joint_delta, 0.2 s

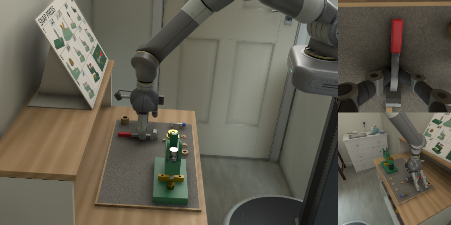R joints -35 61 -22 85 18 46 72, 640 202 793, 0 -1 -100, 10 -99 1, 10, tips 0 -18 176, 30 125 157, 0 15 178, -30 123 159. Torso joints 812. Camera 390 1464 1546, 11 -88 -46, -98 -17 7

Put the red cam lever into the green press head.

R500501500500500499500490t500510496i500493506m500487494r500496503
